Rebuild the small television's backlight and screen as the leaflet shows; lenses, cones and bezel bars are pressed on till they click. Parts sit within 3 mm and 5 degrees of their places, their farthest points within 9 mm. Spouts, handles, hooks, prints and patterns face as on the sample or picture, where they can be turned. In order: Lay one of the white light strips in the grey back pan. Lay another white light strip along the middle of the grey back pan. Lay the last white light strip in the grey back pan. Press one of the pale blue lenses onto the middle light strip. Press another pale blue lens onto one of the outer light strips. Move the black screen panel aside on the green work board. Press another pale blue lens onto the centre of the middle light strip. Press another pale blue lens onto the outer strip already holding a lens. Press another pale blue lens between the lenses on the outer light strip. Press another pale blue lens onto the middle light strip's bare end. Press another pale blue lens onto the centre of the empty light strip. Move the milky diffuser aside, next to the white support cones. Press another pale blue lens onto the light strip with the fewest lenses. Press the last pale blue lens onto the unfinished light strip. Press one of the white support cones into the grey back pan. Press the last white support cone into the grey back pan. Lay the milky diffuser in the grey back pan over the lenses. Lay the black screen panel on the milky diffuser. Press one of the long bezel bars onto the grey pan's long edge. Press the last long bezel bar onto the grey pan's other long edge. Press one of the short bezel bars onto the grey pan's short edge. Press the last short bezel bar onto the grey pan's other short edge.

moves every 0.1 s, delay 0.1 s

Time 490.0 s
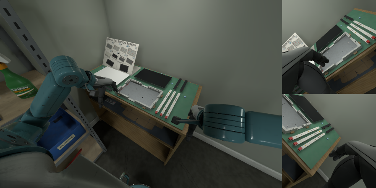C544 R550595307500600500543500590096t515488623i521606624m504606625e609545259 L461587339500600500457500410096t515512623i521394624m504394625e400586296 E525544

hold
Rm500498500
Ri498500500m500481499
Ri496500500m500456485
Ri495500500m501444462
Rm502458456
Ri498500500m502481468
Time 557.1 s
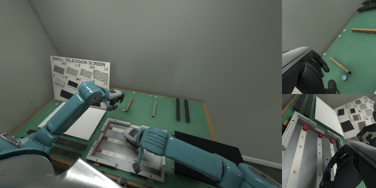C544 R488629302497600504427495568004t518533606i519559608m506544563e575591257 L467614350502600505453505412012t517472606i518434608m506457574e404598284 E525544

R501518500t501510495i502489494
R500513500
R500510500
R500510500e500500500
hold
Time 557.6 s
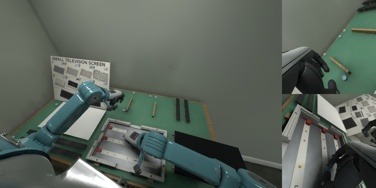C544 R488635302495600504428494569004t517533606i519559608m506544563e575593255 L467614350502600505453505412012t517472606i518434608m506457574e404598284 E525544

L500501501
R501503499
R501500499
R500499500
R500499500
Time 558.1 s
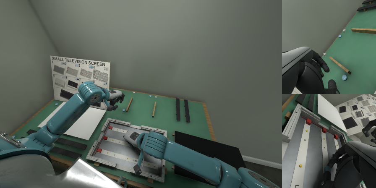C544 R488635302496600503428495569004t518533606i519559608m506544563e575593256 L467615350502600505453505412012t517472606i518434608m506457574e404598284 E525544

hold
hold
R500499500t501508496i501490495 L502508503500497500500
Rt500503498i500496498 L504516507500494500500
R500499500t500499500i501500500 L507523511499491499500
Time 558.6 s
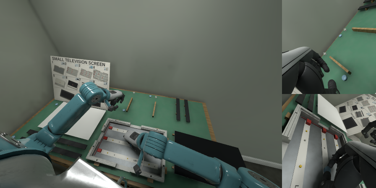C544 R488635302496600504428495569004t517533606i518559608m506544563e575593256 L468618351502600505456505410012t517472606i518434608m506457574e406599283 E525544

R500497500i501501500 L508527513500490499500
R500490500t500498500i500502500 L507524512500491500500
R500482500t500497500i500502500 L505517508500494500500
R500473500t500495500i499506500m500499503 L503509504
R500468500t500497500m500500506 L501503501501499500500
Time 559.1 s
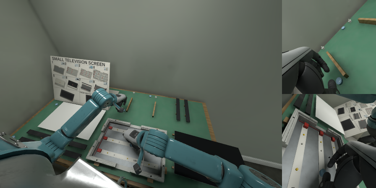C544 R488628302496600504428494569009t517530606i519563608m506544564e576591258 L471628356502600504468505405012t517472606i518434608m506457574e413604282 E525544

R500471500i499503499m500500506
R500480500m500500506
R500490500m500500505
R500496500m500500504
Rm500500503
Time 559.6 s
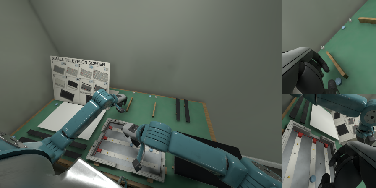C544 R489618302496600504428494569012t518528606i518566608m506544573e576587261 L471628356502600505469506405012t517472606i518434608m506457574e413604282 E525544

hold
hold
L499511500499500500500
L500521500
L500522499
L500516499
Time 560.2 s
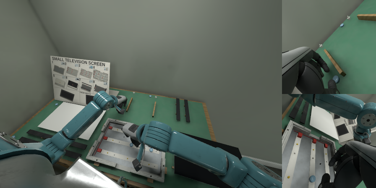C544 R489618302496600504428494569012t518528606i518566608m506544574e576587261 L471634356502600504469505405012t517472606i518434608m506457574e414605280 E525544

L500509500
L500503500
hold
Lt500499501i499501500
hold
Lt500495501i500505500
L500500500i501506499
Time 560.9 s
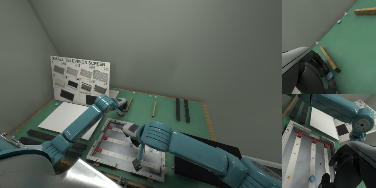C544 R489618302496600504428494569012t518528606i518566608m506544574e576587261 L471636356502600504469505405011t517472606i517434608m506457574e414605279 E525544

Li501506500
L499500501i501505500
L499497501t500502499i500501499
L500491500t500500498i500502498m500500499
L500482497500502500500t501497497i501503497m500500497
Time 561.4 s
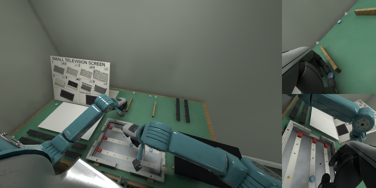C544 R489618302496600504428494569012t518528606i518566608m506544574e576587261 L471635356502600504469505405006t517470607i518440608m506457574e413605280 E525544

L499475492500506500500t501495498i501504498
L497474483500513500500t501495499i501505499m500500497
L496478470499523500500m500500497
L495486460499530500500t500495498i500506498m500500497
L495493455500533500500i501507497m500500497
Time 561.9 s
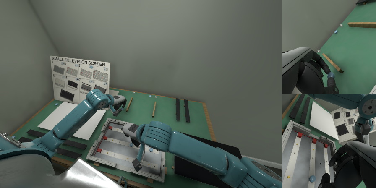C544 R489618302496600504428494569012t518528606i518566608m506544574e576587261 L470624346503600504446504416004t518468606i519441608m506456570e401597278 E525544

L495501455500533499500t500495498m500500497
L495509457500532499500
L495513464500527499500m500500497
L497512474499520500500
L498509485499512500500
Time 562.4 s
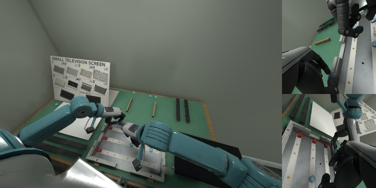C544 R489618302496600504428494569012t518528606i518566608m506544574e576587261 L467626325505600503410506456003t518467607i518441608m506456565e386584271 E525544

L499505494t500496498i501505497m500499498
Lt500498499i501504498m500499499
L500500500m500499501
Lm500500502
L500501500t500497498m500500502
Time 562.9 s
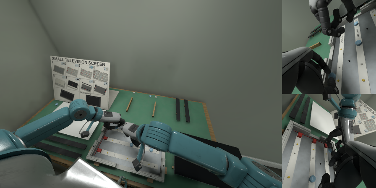C544 R489618302496600504428494569012t518528606i518566608m506544574e576587261 L467628322505600501407505462004t518467607i519441608m506455564e385583271 E525544

L500510500500501500500t500496498i501506497e503505496
L500518500m500500499
L500518500m500500498
L500513501i500506497
L500510500
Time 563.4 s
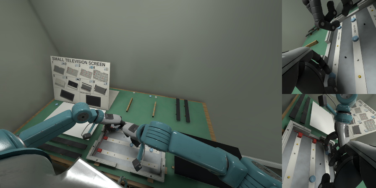C544 R489618302496600504428494569012t518528606i518566608m506544574e576587261 L467634323505600502407505463004t518467607i519441608m506455564e387586270 E525544

L500511499t500495497i501507497
L499511499500500501500t500493496
R500501501 L499509499t500492496i501508498m500499499
L499505499t500491496i501509498
L499501499t501490495i502510497
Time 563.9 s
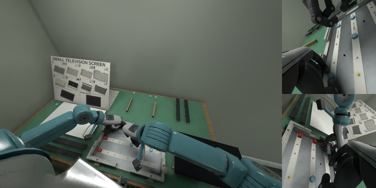C544 R489619302496600504428494569012t518528606i518566608m506544574e576588261 L467635323505600502407506463004t518468607i518441606m506455563e387586270 E525544

L499500499
Lt501489494
Li501510495
hold
hold
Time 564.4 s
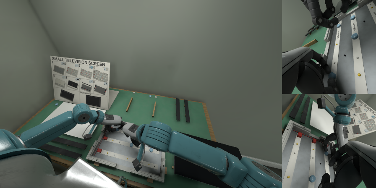C544 R489619302496600504428494569012t518528606i518566608m506544574e576588261 L467635323505600502407505463004t518468607i520441607m506454563e387586270 E525544

R509499497 Lt501495498i500506498
R521498493500499500500 L500501499t501500500i500501500
R535497489500497500500 L500500499t500501500i500499500
R543496486500497500500 L500498499t500502500i500498500
R549495484499497499500 L501488501t500503500i500497500
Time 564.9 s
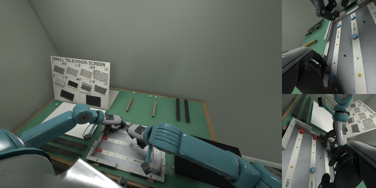C544 R499618299496600504426494567012t518528606i518566608m506544574e588587255 L467635323505600502407505463005t518469607i520441608m506454563e387586270 E525544

R551495484499497499500e547485474 L505476506t500503500i500497500
R549495484500496500500 L516473521t500503499i499495500m500501505
R545495485500497500500 L527478537i498495500m500502507
R536496489499498500500 L534486546m500502507e538518548
R524498493499498500500 L537494549m500501507
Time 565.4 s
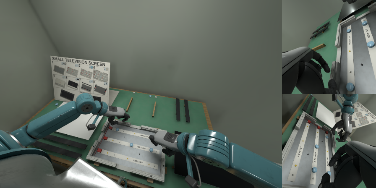C544 R524615290496600504422494563012t518528606i518566608m506544574e610579240 L475624334504600502407505463012t518473606i518435608m506456568e395588286 E525544

R512499496 L538498550
L538499551
L539499551
L539499551
L538500551m500500501
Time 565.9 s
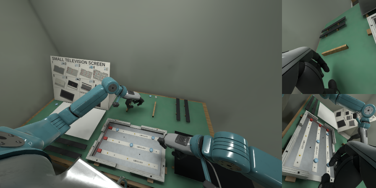C544 R529614289496600503422495562012t518528606i518566608m506544574e612577237 L495623360504600501407504464012t518473606i518434608m506457574e422592307 E525544

L538501550
L536505548
L534509546
L526512536
L518512525
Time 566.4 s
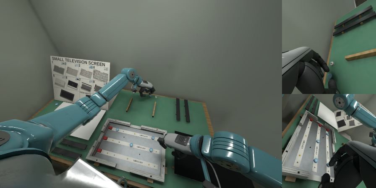C544 R529614289496600503422495562012t518528606i518566608m506544574e612577237 L514626385504600501407504464012t518473606i518434608m506457574e450581321 E525544

L509509513
hold
hold
hold
hold
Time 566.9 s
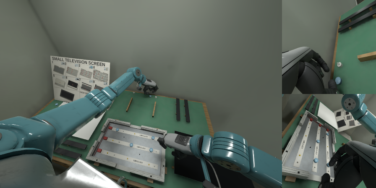C544 R529614289496600503422495562012t518528606i518566608m506544574e612577237 L517628389505600502407505463012t518473606i518434608m506457574e455579322 E525544

L500511500
L501520499500499500500
L501521499
L500515500
L500508500
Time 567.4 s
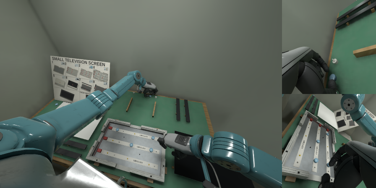C544 R529614289496600503422495562012t518528606i518566608m506544574e612577237 L518635389505600502407505463012t518473606i518434608m506457574e457580321 E525544

hold
Lt499500501
hold
Lt499499501
L500502500t500495500i500505500
L500501501
Li500505500
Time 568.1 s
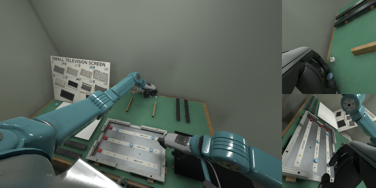C544 R529614289496600503422495562012t518528606i518566608m506544574e612577237 L518636389504600502407505463009t518471606i518436608m506457574e457580321 E525544

L500500500i501505500
L500496500i501505500
L500490500t500502500i500501500
L498480496t500500499i500501499m500500499
L495471487t500497498i500503498m500500497
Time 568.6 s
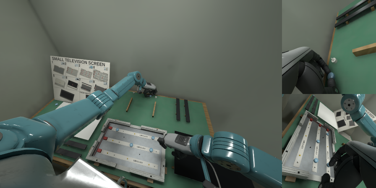C544 R529614289496600503422495562012t518528606i518566608m506544574e612577237 L518633389505600502407505463006t518470606i518440608m506457574e455580321 E525544

L490472472t501495498i501504497
L484480456500502500500m500500497
L480490445t500495498i501506498m500500497
L479496441499502500500m500500497
L479500439499503500500m500500497
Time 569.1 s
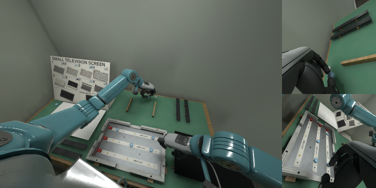C544 R529614289496600503422495562012t518528606i518566608m506544574e612577237 L510623369504600503407505464003t518467606i518441608m506457570e433592311 E525544

L478501438499503500500m500500497
L478501438499502500500
L478501439499502500500m500500497
L479503440499503500500e464504467
L479507441499503500500e466502464
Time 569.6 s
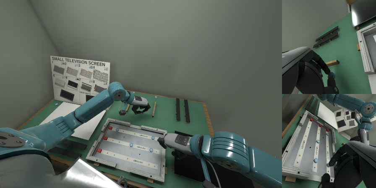C544 R529614289496600503422495562012t518528606i518566608m506544574e612577237 L498623334505600503405505469003t518467606i518441608m507457565e411596295 E525544

L482511449499502500500m500499498
L487514463
L492512478499501500500
hold
L499502498
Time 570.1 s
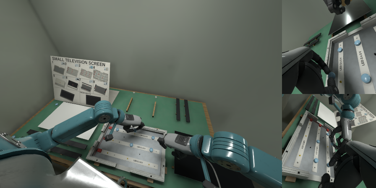C544 R529614289496600503422495562012t518528606i518566608m506544574e612577237 L492628317505600502405505471004t518467606i518441608m507456563e401596283 E525544

hold
hold
L499509502
L499518503500501500500t501493496i502509495m500499500
L499518502t501491495i502510494
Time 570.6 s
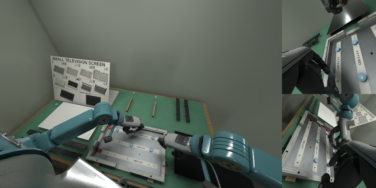C544 R529614289496600503422495562012t518528606i518566608m506544574e612577237 L491632317505600501404505471004t518467606i518441608m507455563e401596282 E525544

L500512501t501490495i502511494
L500510500
L500511499
L499511499
L499509498
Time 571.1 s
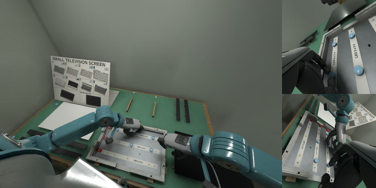C544 R529614289496600503422495562012t518528606i518566608m506544574e612578238 L492635318506600502404506472004t518468606i518441607m507455563e401596281 E525544

L500505499
L500501499
hold
hold
R500500500
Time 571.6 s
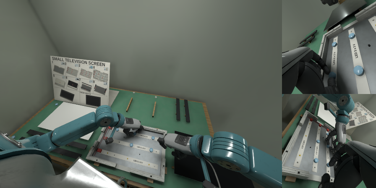C544 R529614289496600503422495562012t518528606i518566608m506544574e612577237 L492635318505600502404505472004t518468607i518442607m507455563e401596281 E525544

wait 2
L500501499t500495497i501505498
L500500499t500500499i500501500
Lt500501500i500499500
L500498499t500502500i500498500
L498488501t500503501i500497500
L493477505500499500500t500504500i499496500
L478475516500493500500i499495500m500501505
L463479525500487500500t499502499i499496500m500502507e474478496
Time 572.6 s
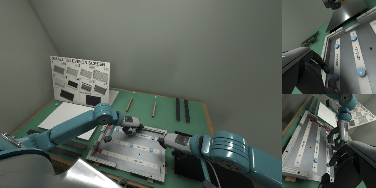C544 R529614289496600503422495562012t518528606i518566608m506544574e612577237 L487627320505600502406505468011t518472607i518437607m507455564e397592283 E525544

L452486528500483500500m500502508e468474486
L450492524500484500500m500500506e470473482
L467496515500490500500i500499500
Lm500500502
L499500501
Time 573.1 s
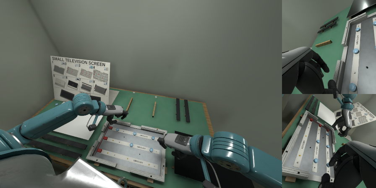C544 R529614289496600503422495562012t518528606i518566608m506544574e612577237 L469623330505600502414506449012t517473606i517434607m507456573e386582277 E525544

Lm500500501
hold
hold
hold
Le509516491
Le519530483
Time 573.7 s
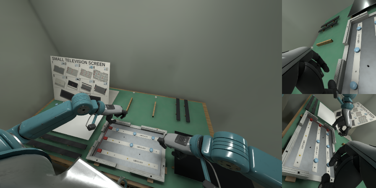C544 R529614289496600503422495562012t518528606i518566608m506544574e612577237 L469623330505600503414505449012t517473606i517434607m507456574e387585276 E525544

Le526536480
Le530534482
Le533532483
Le536529485
Le538527486
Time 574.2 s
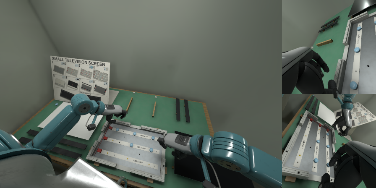C544 R529614289496600503422495562012t518528606i518566608m506544574e612577237 L469623330505600503414506449012t517473606i517434607m507456574e404602266 E525544

Le540524488
Le542521490
Le543518492
Le544515494
Le544512496
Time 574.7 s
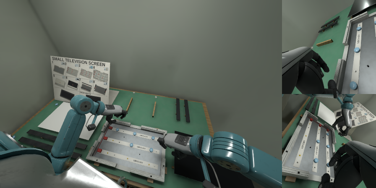C544 R529614289496600503422495562012t518528606i518566608m506544574e612577237 L469623330505600503414506449012t517473606i517434607m507456574e426613261 E525544

Le530507498
hold
hold
L476500509500492501500e472494500
L452499518501485501500e454489499
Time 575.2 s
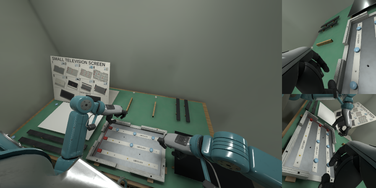C544 R529614289496600503422495562012t518528606i518566608m506544574e612577237 L465623331504600503416505445012t517473606i517434607m507456574e429614261 E525544

L441498521501483500500
L442499520500484500500
L443500520500483500500
L442500519500483500500
L440500514500483500500e489495501
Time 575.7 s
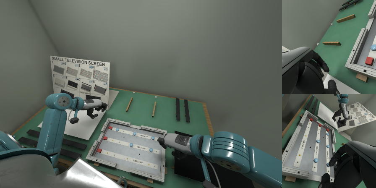C544 R529614289496600503422495562012t518528606i518566608m506544574e612577237 L431622343504600504440505421012t517473606i517434607m507456574e416609261 E525544

L440500509500483501500e491496498
L440500500501482501500e491496493
L440499491500482501500e491496487
L442500483500483501500e493496484
L443500480500484501500
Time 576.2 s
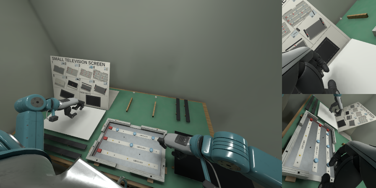C544 R529614289496600503422495562012t518528606i518566608m506544574e612577237 L403622340502600505465506407012t517473606i517434607m507456574e411607257 E525544

L444500478500483501500
L443500478500483501500
L443500477500483500500
L443500477500484500500
L444500478500484501500
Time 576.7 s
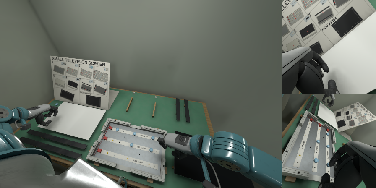C544 R529614289496600503422495562012t518528606i518566608m506544574e612577237 L372622328501600506494506400012t517473606i517434607m507456574e406604250 E525544

L444501478500483501500e490494498
L444503476499483501500e490494499
L445505474499483501500
L448508473500484501500
L453510473500485501500
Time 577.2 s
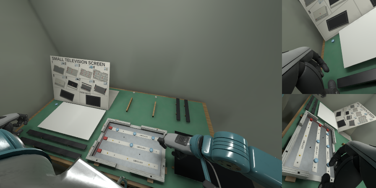C544 R529614289496600503422495562012t518528606i518566608m506544574e612577237 L343624315499600506524506403012t517473606i517434607m507456574e401600248 E525544

L463510478500487500500
L475508485500491500500
L488504492
L496501497499499501500
hold
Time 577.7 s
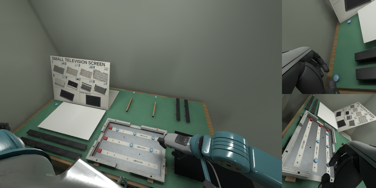C544 R529614289496600503422495562012t518528606i518566608m506544574e612577237 L331627308498600505537506407012t517473606i517434607m507456574e398598247 E525544

hold
hold
L498507505
L496514509
L497518508
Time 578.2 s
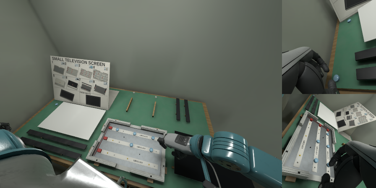C544 R529614289496600503422495562012t518528606i518566608m506544574e612577237 L331630310498600505537505407012t517473606i517434607m507456574e398598249 E525544

L498518504
L499514501
L500510500
L500505500
L500502500
